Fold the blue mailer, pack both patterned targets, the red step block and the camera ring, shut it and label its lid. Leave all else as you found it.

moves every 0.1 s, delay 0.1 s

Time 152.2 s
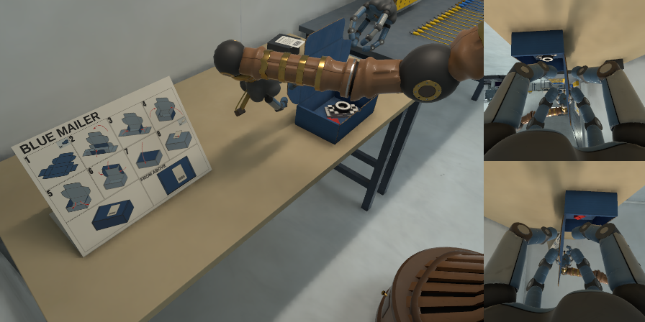C543 R601640562444564447522450416044t500468679i532500679m500532679r469500679e703573518 L523640480550564558415550518043t500532679i532500679m500469679r468500679e583583399

Re487497496
hold
R501499498
hold
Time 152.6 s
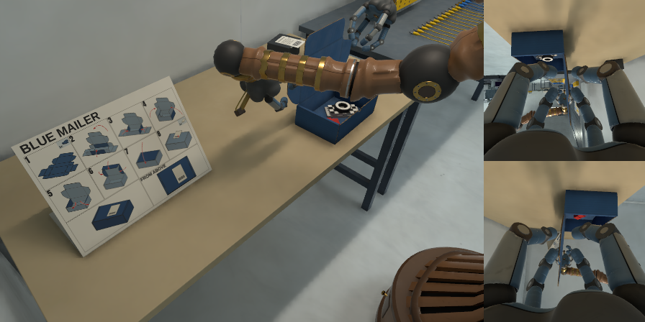C543 R601640562444564447522450416044t500468679i532500679m500532679r469500679e700575515 L522640480550564558415550518043t500532679i532500679m500469679r468500679e583583399

hold
hold
R489499489498502498500 L509499512498500498500
R477499480496504496500 L517499526496499496500
R472500477496505495500 L520499532495499495500
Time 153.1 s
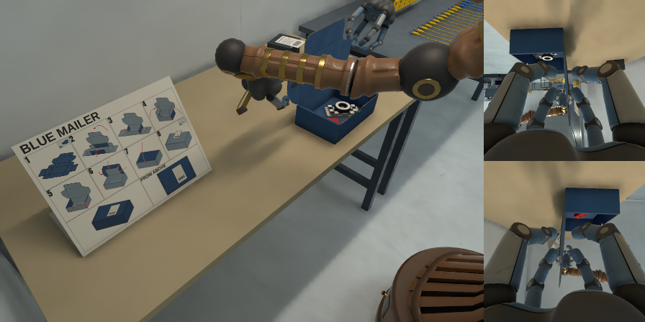C543 R598640560445564447519447417044t500468679i532500679m500532679r469500679e699575515 L525640484552564557416552517043t500532679i532500679m500469679r468500679e583582400

R475499479496505495500 L518499528496499495500
R485498486 L512499516498500497500
L505498504
R501498498
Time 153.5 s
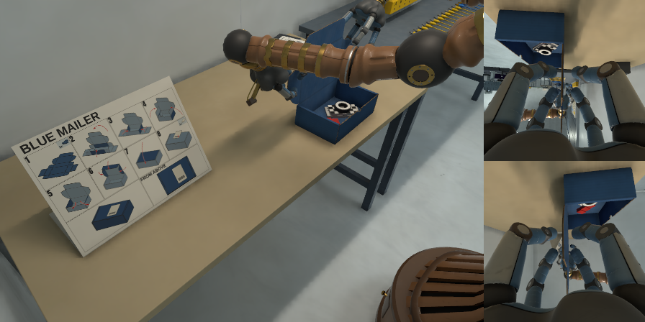C543 R589640553446565447512443419044t500468679i532500679m500532679r469500679e694576511 L531640494555564554420558514043t500532679i532500679m500469679r468500679e583579406

hold
hold
hold
R502499499 L501499499
R502498498 L502498498
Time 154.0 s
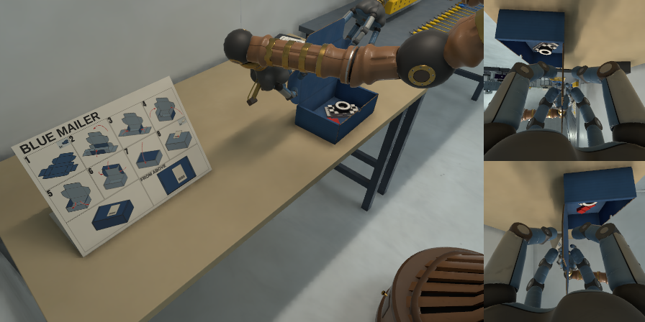C543 R589640553446565447512443419044t500468679i532500679m500532679r469500679e694576511 L531640494555564554419558514043t500532679i532500679m500469679r468500679e583579406

R502498498
hold
hold
hold
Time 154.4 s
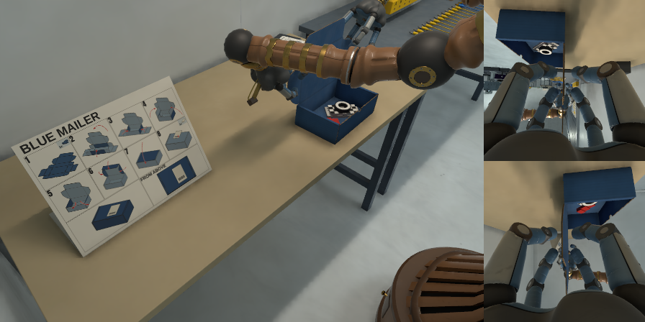C543 R589640553446565447512443419044t500468679i532500679m500532679r469500679e695576511 L531640493555564554419558514043t500532679i532500679m500469679r468500679e584580405

Rt500506500i496500500m500495500r505500500 Lt500495500i494500500m500505500r505500500
hold
Rt500506500i495500500m500494500r505500500 Lt500495500i494500500m500505500r506500500
Rt500506500i495500500m500494500r505500500 Lt500495500i494500500m500505500r506500500
Rt500506500i495500500m500494500r505500500 Lt500495500i494500500m500505500r506500500
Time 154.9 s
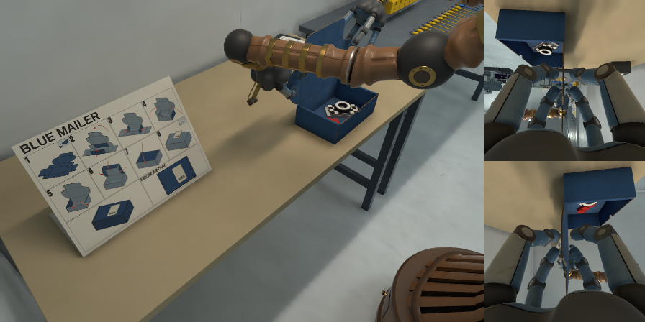C543 R589640553446565447512443419033t500474679i528500679m500527679r473500679e695576511 L531640494555564554419558514034t500527679i526500679m500473679r473500679e584579406

Rt500506500i495500500m500494500r505500500 Lt500495500i494500500m500505500r506500500
Rt500506500i495500500m500494500r505500500 Lt500495500i494500500m500506500r506500500
Rt500506500i495500500m500494500r505500500 Lt500495500i494500499m500506500r506500499
Rt500506499i495500500m500494499r506500500 Lt500495500i493500499m500506500r506500499
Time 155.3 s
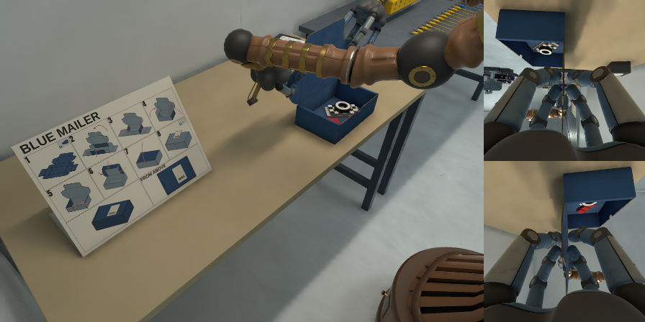C543 R589640553446565447512443419021t500481679i523500679m500521679r478500679e695576511 L531640493555564554419558514023t500521679i521500680m500478679r479500679e584579406

Rt500506499i495500500m500493499r506500500 Lt500495500i493500499m500506499r506500499
Rt500501500i494500500m500494500r506500500 Lt500495500i497500499m500507499r505500500
Ri494500499m500499499r506500499 Lt500495500i500500499m500506499r505500500
Rt500500499i494500499r506500499 Lt500499499i498500499m500502499r501500500
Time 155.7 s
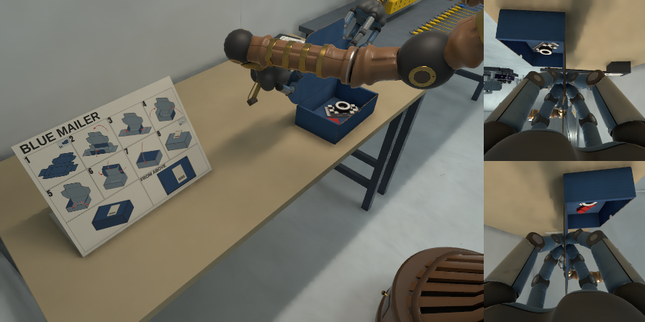C543 R589640553446565447512443419009t500487680i516500679m500515680r485500680e695576511 L531640493555564554419558514010t500515679i514500679m500485679r486500679e584579406

Rt500503499i498500499m499496498r502500499 Lt500490494i484500492m500515491r513500492
Rt500512493i486500491m499482491r515501491 Lt500481487i470500481m499528480r526500481
Rt500521487i473500481m499470481r527501480 Lt500475483i464501473m499536473r534500473
Rt500526482i465499473m499462472r536501472 Lm499534474
